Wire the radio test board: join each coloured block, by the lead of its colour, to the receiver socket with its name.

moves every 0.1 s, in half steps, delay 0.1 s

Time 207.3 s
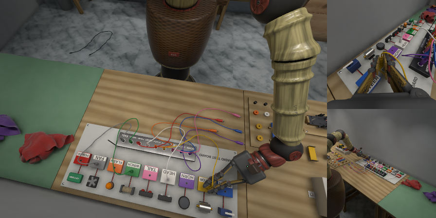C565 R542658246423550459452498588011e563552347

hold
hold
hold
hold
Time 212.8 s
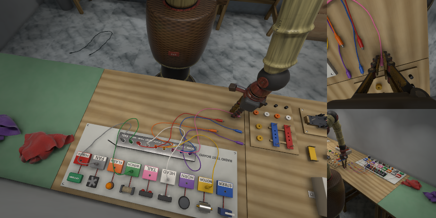C565 R584668322500600500545500589011e560506368

R467434484504498508500
R443432473507496515500
R424436459510494521500
R406448450512492525500
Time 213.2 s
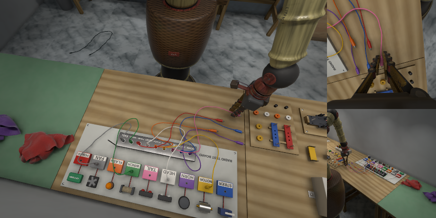C565 R578657319496600502544500590011e556499370

R395456444513492531500
R389462443513492534500
R388460440512490535500
R388460440512490535500
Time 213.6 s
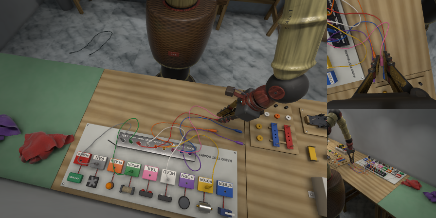C565 R558648308477597510539499592011e550500365

R387460442512490535500
R387460442511490534500
R387462442511488534500
R388468440508484535500
